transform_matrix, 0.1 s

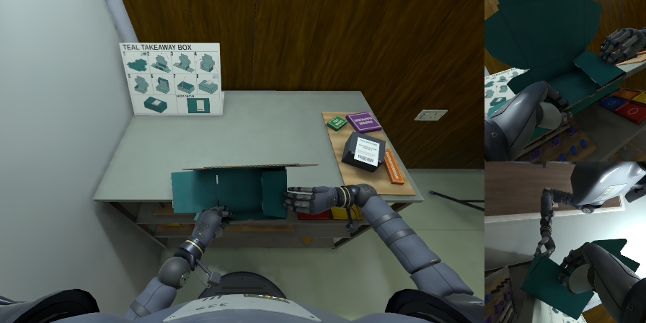R 384 -146 868, 36 83 -42, -59 55 59, 11, tips 15 39 122, 21 65 126, 4 65 125, -12 63 122, -27 63 109. L 352 41 809, 48 -49 -72, -77 16 -62, 0, tips 15 -40 124, 20 -52 125, 4 -51 125, -12 -49 121, -27 -49 109. Base. Head 0 54. Camera 120 0 1438, 59 0 -81, 0 -100 0
right matrix: -0.721 -0.592 0.360 0.384 -0.034 0.550 0.835 -0.146 -0.692 0.590 -0.417 0.868; gripper: 0.011; thumb: 0.015 0.039 0.122; index: 0.021 0.065 0.126; middle: 0.004 0.065 0.125; ring: -0.012 0.063 0.122; little: -0.027 0.063 0.109
left matrix: -0.421 -0.769 0.482 0.352 -0.856 0.160 -0.492 0.041 0.301 -0.619 -0.725 0.809; gripper: 0.000; thumb: 0.015 -0.040 0.124; index: 0.020 -0.052 0.125; middle: 0.004 -0.051 0.125; ring: -0.012 -0.049 0.121; little: -0.027 -0.049 0.109
base: 0.000 0.000 0.000
head: 0.000 0.943

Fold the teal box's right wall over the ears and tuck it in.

right matrix: -0.721 -0.592 0.360 0.393 -0.034 0.550 0.835 -0.146 -0.692 0.590 -0.416 0.857; gripper: 0.000; thumb: 0.015 0.038 0.122; index: 0.021 0.058 0.124; middle: 0.004 0.061 0.124
left matrix: -0.420 -0.772 0.477 0.354 -0.856 0.162 -0.491 0.041 0.302 -0.614 -0.729 0.807; thumb: 0.018 -0.079 0.101; index: 0.019 -0.031 0.114; middle: 0.004 -0.043 0.121; ring: -0.012 -0.045 0.120; little: -0.027 -0.048 0.108
